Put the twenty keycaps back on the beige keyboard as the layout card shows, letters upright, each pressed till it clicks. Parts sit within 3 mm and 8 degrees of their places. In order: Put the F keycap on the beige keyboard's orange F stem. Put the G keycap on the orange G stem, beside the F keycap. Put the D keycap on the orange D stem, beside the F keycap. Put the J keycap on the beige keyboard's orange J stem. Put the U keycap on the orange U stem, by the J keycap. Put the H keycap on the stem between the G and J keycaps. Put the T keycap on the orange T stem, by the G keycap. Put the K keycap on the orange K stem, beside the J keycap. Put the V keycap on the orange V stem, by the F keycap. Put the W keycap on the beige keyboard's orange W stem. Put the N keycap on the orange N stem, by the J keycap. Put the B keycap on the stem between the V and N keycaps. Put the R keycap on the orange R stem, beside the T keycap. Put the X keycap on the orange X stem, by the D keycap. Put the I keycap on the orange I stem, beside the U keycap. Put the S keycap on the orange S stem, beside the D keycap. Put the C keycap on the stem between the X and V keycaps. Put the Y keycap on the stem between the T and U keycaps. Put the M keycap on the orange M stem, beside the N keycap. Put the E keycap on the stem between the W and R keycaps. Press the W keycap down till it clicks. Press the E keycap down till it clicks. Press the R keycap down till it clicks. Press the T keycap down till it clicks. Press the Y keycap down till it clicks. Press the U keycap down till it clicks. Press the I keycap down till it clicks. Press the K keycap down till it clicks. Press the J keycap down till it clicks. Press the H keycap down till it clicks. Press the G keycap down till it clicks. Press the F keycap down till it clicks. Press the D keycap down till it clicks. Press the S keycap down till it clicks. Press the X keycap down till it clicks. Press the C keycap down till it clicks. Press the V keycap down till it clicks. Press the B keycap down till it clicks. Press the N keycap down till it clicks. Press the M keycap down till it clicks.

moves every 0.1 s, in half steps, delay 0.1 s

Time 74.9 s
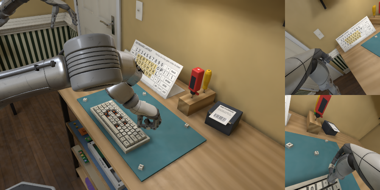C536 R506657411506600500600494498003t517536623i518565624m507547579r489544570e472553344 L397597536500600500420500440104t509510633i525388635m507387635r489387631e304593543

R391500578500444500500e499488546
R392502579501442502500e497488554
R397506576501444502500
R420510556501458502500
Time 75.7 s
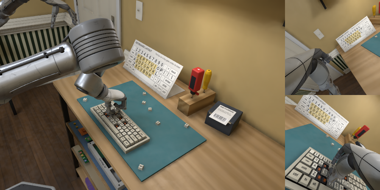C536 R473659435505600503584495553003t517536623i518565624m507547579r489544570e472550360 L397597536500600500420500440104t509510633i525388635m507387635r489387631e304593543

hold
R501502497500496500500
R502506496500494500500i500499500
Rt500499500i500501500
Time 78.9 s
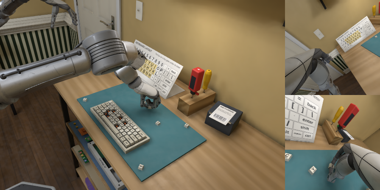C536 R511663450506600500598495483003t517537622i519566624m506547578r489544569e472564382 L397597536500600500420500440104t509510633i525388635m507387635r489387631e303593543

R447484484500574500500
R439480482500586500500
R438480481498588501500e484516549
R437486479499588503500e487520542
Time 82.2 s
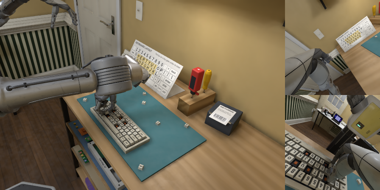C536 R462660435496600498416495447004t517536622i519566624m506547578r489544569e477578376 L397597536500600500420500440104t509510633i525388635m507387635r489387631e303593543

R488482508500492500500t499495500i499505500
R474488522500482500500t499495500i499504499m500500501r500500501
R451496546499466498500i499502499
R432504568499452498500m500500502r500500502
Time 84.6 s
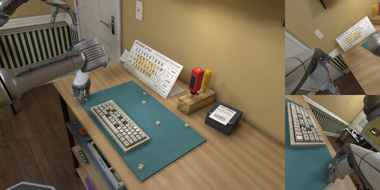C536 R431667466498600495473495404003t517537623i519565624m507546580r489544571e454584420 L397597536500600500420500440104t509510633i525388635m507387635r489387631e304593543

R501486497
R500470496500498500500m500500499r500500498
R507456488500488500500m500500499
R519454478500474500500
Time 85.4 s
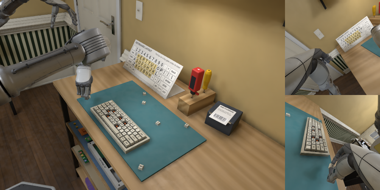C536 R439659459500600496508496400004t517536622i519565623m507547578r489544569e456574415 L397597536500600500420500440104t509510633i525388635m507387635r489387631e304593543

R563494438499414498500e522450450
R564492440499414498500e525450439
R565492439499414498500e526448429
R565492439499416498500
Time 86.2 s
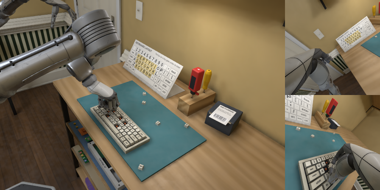C536 R467657435504600498597495476004t517536622i519565623m507547578r489544569e468552383 L397597536500600500420500440104t509510633i525388635m507387635r489387631e304593543

R564504437502414499500e512482352
R561506439502420499500
R548508453502438499500
R530508469500460500500e501514423
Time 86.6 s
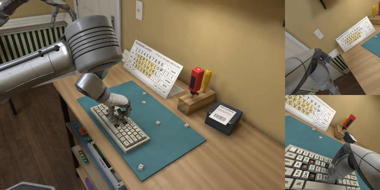C536 R480658423504600502593495537004t517536622i519565623m507547578r489544569e471548353 L397597536500600500420500440104t509510633i525388635m507387635r489387631e303593543

R514504484500482500500
R504500495502494499500
R499500498
hold
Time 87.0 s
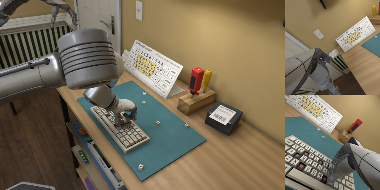C536 R485660419504600503584495554004t517536622i519565623m507547578r489544569e471550342 L397597536500600500420500440104t509510633i525388635m507387635r489387631e304593543

hold
R499500498
R500502500t500499500i500501500
hold
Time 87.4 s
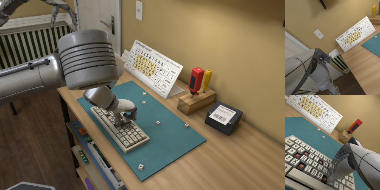C536 R485660419505600503584495554004t517536622i519565623m507547578r489544569e471550342 L397597536500600500420500440104t509510633i525388635m507387635r489387631e304593543

R497498499t500499500i500501500
R497490499t500498500i500502500
R502482499t499496500i499504500m500500501r500500501
R517482501500498500500i499504500
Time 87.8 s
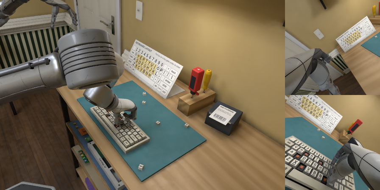C536 R485659420504600503584495554007t517534622i519567623m507547578r489544569e471550342 L397597536500600500420500440104t509510633i525388635m507387635r489387631e304593543

R538490504r500500502e501508487
R576500511501494502500m500500501e507522493
R611510517501492502500t500499500e513526509
R626508519500490500500e516534514
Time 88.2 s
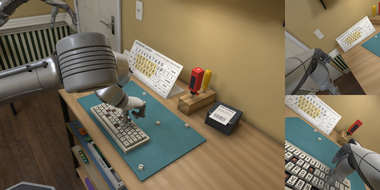C536 R496658422504600503583496556011t517531622i518571624m507547579r489544571e471551340 L397597536500600500420500440104t509510633i525388635m507387635r489387631e304593543

R623506518502492499500e519544511
R594518513503494498500e521554510
R559534507503496498500
R527528502
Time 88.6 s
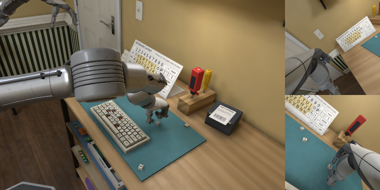C536 R519662426503600502579496561012t516531622i518571624m507547580r489544571e474558342 L397597536500600500420500440104t509510633i525388635m507387635r489387631e303593543

R507510500
hold
hold
hold
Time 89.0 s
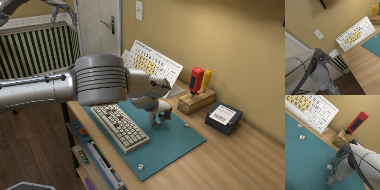C536 R521664426504600503579495561012t516531622i518571624m507547580r489544571e476562344 L397597536500600500420500440104t509510633i525388635m507387635r489387631e303593543

hold
R497500499
hold
hold
R497498499
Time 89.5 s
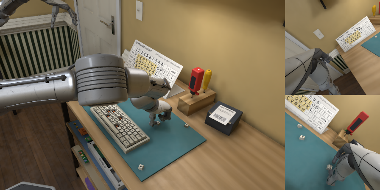C536 R521665426504600504579495561012t516531622i518571624m507547580r489544571e476562344 L397597536500600500420500440104t509510633i525388635m507387635r489387631e304593543

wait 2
R497510499t500503500i500497500
R497520499499498498500t501505500i501495500
R499516498
R500504500t501505500i501495500
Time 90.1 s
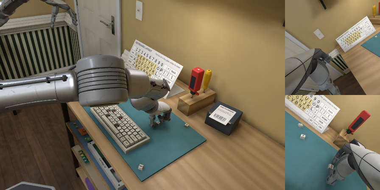C536 R521667426504600503579495561009t517533622i518568624m507547580r489544571e476563345 L397597536500600500420500440104t509510633i525388635m507387635r489387631e304593543

Ri500495500
Rt501504500i500495500
Rt500500499i500499499r500500499
R498498497m500500499
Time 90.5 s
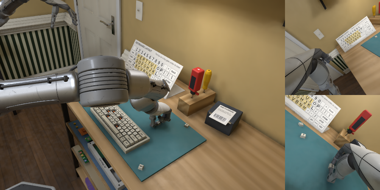C536 R521667427504600503579495562003t517537623i518565624m507547580r489544571e476564345 L397597536500600500420500440104t509510633i525388635m507387635r489387631e304593543

R498486497
R494470499t500501500r500500499
R478456502500502500500m500500499
R453454509
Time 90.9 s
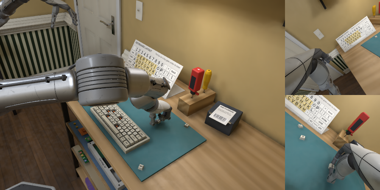C536 R521664426504600503579495561004t517536622i519565623m507547579r489544570e476562344 L397597536500600500420500440104t509510633i525388635m507387635r489387631e304593543

R410470520500504500500
R373490527498506501500
R355494534500506500500
R352494533500506500500e500488552
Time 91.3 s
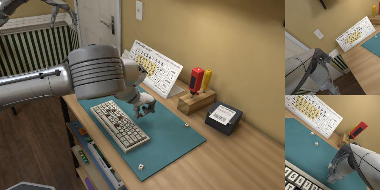C536 R500658431504600503581494559004t517536622i519565623m507547578r489544570e474557344 L397597536500600500420500440104t509510633i525388635m507387635r489387631e303593543

R352496533498508501500
R359500531498508501500
R391508523
R432512513498502501500
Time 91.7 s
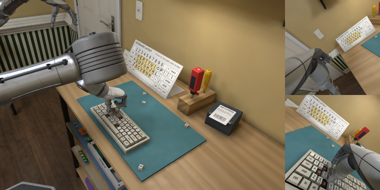C536 R471658438505600504584494554004t517536622i519565623m507547578r489544570e474555356 L397597536500600500420500440104t509510633i525388635m507387635r489387631e304593543

R467510504
hold
hold
hold
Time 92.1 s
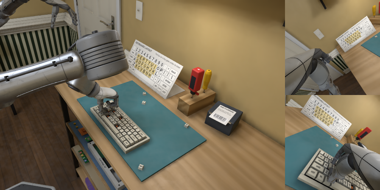C536 R465660439505600503584495554004t517536622i519565623m507547578r489544570e474557363 L397597536500600500420500440104t509510633i525388635m507387635r489387631e304593543

R500500496500498500500
R500502496500496500500t500501500
R501502497t500499500i500501500
R501498497
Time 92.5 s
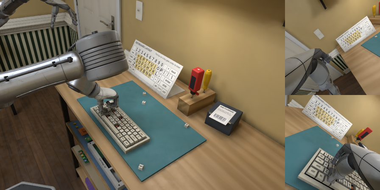C536 R465660439504600503583495555004t517536622i519565623m507547578r489544570e474557363 L397597536500600500420500440104t509510633i525388635m507387635r489387631e304593543

R499490498t500498500i500501500
R500482500500502500500i500502500
R511480510500504500500t499496500i499504500m500500501
R525484524500508500500i499504500r500500501
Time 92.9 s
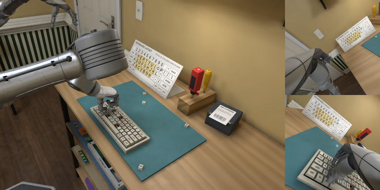C536 R465658439504600503584495555007t517534622i519567623m507547578r489544570e474556362 L397597536500600500420500440104t509510633i525388635m507387635r489387631e304593543

R549492550500514500500m500500502e497502540
R571498573500522500500e497512562
R581504586500524500500r500500501e496524572
R584508586502524499500
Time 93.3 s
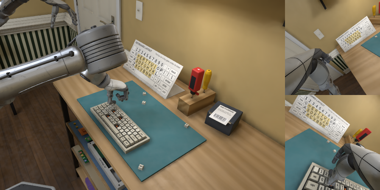C536 R477657452504600501590496544011t516531622i518570623m507547580r489544571e473556369 L397597536500600500420500440104t509510633i525388635m507387635r489387631e304593543

R583510585502526499500
R582514583502526499500
R583520585503524498500
R581522581502524496500
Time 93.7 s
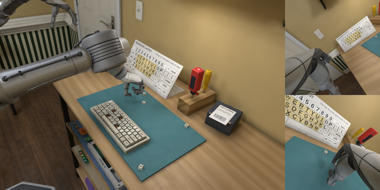C536 R494660471504600500596497527012t516531622i518570624m507547580r489544571e471564385 L397597536500600500420500440104t509510633i525388635m507387635r489387631e304593543

R561522558502518496500
R537520536503512498500
R516510514
hold
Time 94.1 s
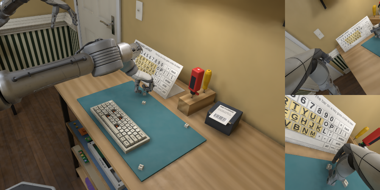C536 R506664482504600500599496515012t516531622i518571624m507547580r489544571e468576399 L397597536500600500420500440104t509510633i525388635m507387635r489387631e304593543

R500498496
hold
hold
hold
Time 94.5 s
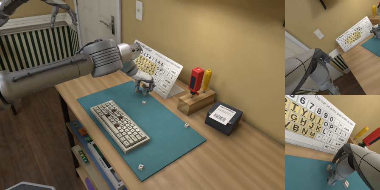C536 R506664483505600501599495515012t516531622i518571624m507547580r489544571e468576399 L397597536500600500420500440104t509510633i525388635m507387635r489387631e303593543

hold
R501498494
hold
R501498497
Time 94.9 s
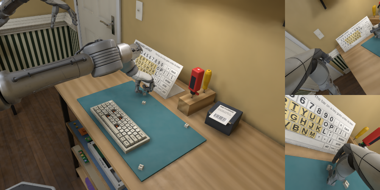C536 R506664482505600501599495515012t516531622i518571624m507547580r489544571e468576399 L397597536500600500420500440104t509510633i525388635m507387635r489387631e303593543

R499498498
hold
R498504497499502498500t500503500i500497500
R499516498499504498500t501505500i501495500
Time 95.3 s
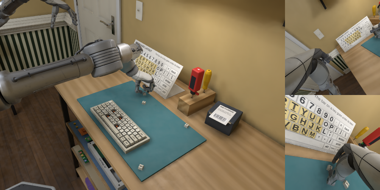C536 R506665482505600501599495515012t516531622i518570624m507547580r489544571e468577399 L397597536500600500420500440104t509510633i525388635m507387635r489387631e303593543

R499518498
R499510498t501505500i501495500
Rt501504500i500495500
Rt500499500i500498500
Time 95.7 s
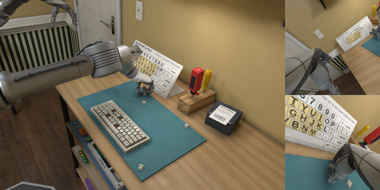C536 R506667483505600500599495513004t517536622i519565624m507547580r489544571e467579401 L397597536500600500420500440104t509510633i525388635m507387635r489387631e303593543

Rt500500499i500500499m500500499r500500499
hold
R500492496t500502500i500499500
R500476496i500499500m500500499r500500499
R492468488
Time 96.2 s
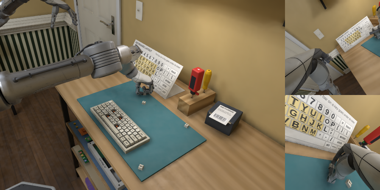C536 R506667483506600500599495513004t517536622i519565624m507547579r489544570e467578401 L397597536500600500420500440104t509510633i525388635m507387635r489387631e303593543

R480470477500496500500
R463472450500488500500
R438472419500480500500
R421476396500476500500
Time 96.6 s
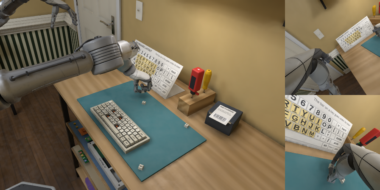C536 R502661478506600501598494517004t517536622i519565624m507547579r489544570e469571395 L397597536500600500420500440104t509510633i525388635m507387635r489387631e303593543

R415482390498476501500
R414490391498476504500e510456415
R416494392498474504500e506464417
R421498396497474502500e504474421
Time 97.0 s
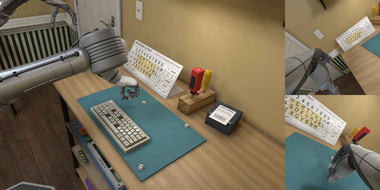C536 R485657456506600503594493534004t517536622i519565624m507547579r489544570e473559375 L397597536500600500420500440104t509510633i525388635m507387635r489387631e303593543

R428502403498476501500e503484427
R436508415498480501500
R444512431497484502500
R460512452
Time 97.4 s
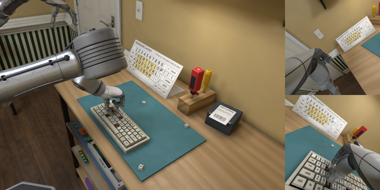C536 R470658436506600504586493550004t517536622i519565624m507547579r489544570e474555359 L397597536500600500420500440104t509510633i525388635m507387635r489387631e304593543

R480506477
hold
R499500498
hold
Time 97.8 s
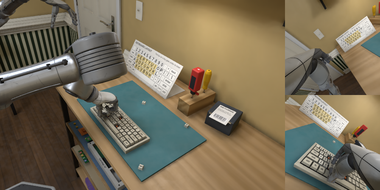C536 R465659430505600502584495553004t517536622i519565624m507547579r489544570e474555356 L397597536500600500420500440104t509510633i525388635m507387635r489387631e304593543

R501500497501498502500
R502504499t500501500i500499500
R502506499t500499500i500501500
hold
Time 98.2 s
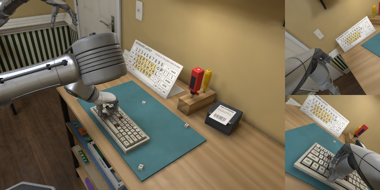C536 R465660430504600503584495554004t517536622i519565624m507547579r489544570e474556355 L397597536500600500420500440104t509510633i525388635m507387635r489387631e304593543

R499494498t500498500i500502500
R499486498t500498500i500503500
R512482507500506500500t499495500i499505500
R531482525500516500500m500500501r500500501
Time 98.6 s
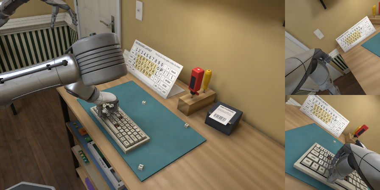C536 R465659430504600503584495554006t517534622i519567624m507547579r489544570e474555355 L397597536500600500420500440104t509510633i525388635m507387635r489387631e304593543

R553490545500534500500
R570498557500554500500t500499500e500514578
R584506567500568500500m500500501r500500501e498526596
R594508575502574499500e494540609
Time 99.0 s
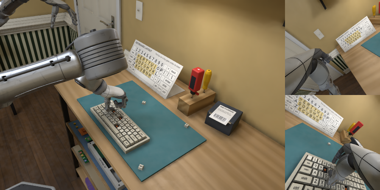C536 R476657439504600501595496532012t516530622i518571624m507547579r489544571e474556364 L397597536500600500420500440104t509510633i525388635m507387635r489387631e304593543

R599508579501574497500
R602502582501574497500
R585512569501562497500
R558532546501542497500
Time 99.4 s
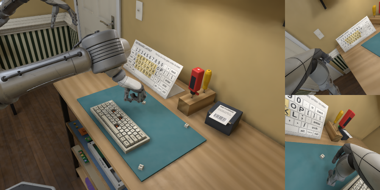C536 R497659456504600499598496478012t516530622i518571624m507547580r489544571e471566387 L397597536500600500420500440104t509510633i525388635m507387635r489387631e304593543

R531536523501524497500
R512520504
hold
hold
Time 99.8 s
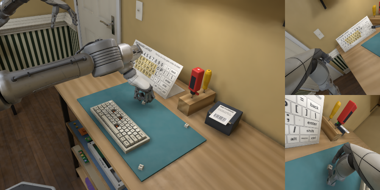C536 R505665463504600497591496458012t516530622i518571624m507547580r489544571e468576398 L397597536500600500420500440104t509510633i525388635m507387635r489387631e304593543

hold
R501510497502500499500t500504500i500496500
R501518497t501505500i501495500
R501514497t501505500i501495500
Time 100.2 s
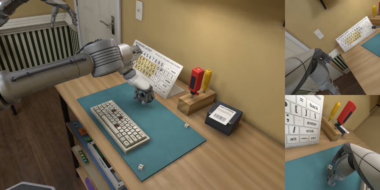C536 R505665463505600498591495458011t516531622i518570624m507547580r489544571e469576398 L397597536500600500420500440104t509510633i525388635m507387635r489387631e303593543

Rt501506500i501495500
R498500497t501505500i500495500
Rt500501500i500499500
Ri500499499m500500499r500500499
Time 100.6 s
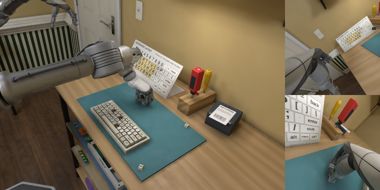C536 R505667463505600498591495458003t517537623i519565624m507547580r489544571e469577398 L397597536500600500420500440104t509510633i525388635m507387635r489387631e303593543

R501498497
R501484497t500501499
R498472494m500500499r500500499
R489470483502506499500
